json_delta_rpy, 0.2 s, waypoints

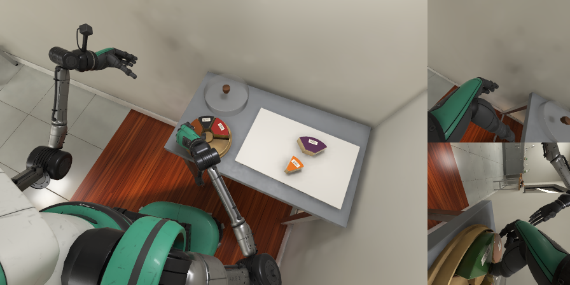R 443 -131 43, 72 -5 -69, 8 100 1, 41, tips 15 8 124, 15 85 125, 6 43 73, -10 40 64, -21 39 57. L 600 111 183, 11 -73 -68, -85 -42 31, 96, tips 15 12 123, 21 -106 124, 4 -106 125, -13 -107 122, -28 -104 102. Base. Camera 117 -326 819, 36 13 -92, 20 -98 -6

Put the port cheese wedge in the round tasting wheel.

{"right": {"position": {"x": -0.4, "y": -1.7, "z": 19.6}, "grip": 0.48, "thumb": {"thumb_x": 0.0, "thumb_y": -3.4, "thumb_z": 0.0}, "index": {"index_x": 0.0, "index_y": 4.0, "index_z": 0.0}, "middle": {"middle_x": 0.0, "middle_y": 0.0, "middle_z": 0.1}, "ring": {"ring_x": 0.0, "ring_y": -0.1, "ring_z": 1.4}, "little": {"little_x": 0.0, "little_y": 0.0, "little_z": 1.8}}, "left": {"position": {"x": 0.0, "y": 0.2, "z": 0.1}}, "base": {"forward": 0.0, "left": -0.1, "turn_left": 0.0}}
